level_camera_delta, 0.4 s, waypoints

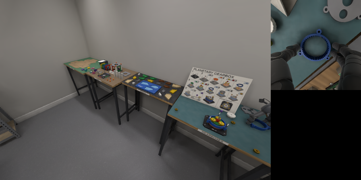R 884 587 447, -1 100 0, 100 1 -3, 106, tips 0 -65 177, 15 63 178, -15 63 178. Base. Camera 614, 0 56 83, 100 1 0

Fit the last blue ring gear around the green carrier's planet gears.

R500503499501500499501t500500500i500500500m500501500 B500500499
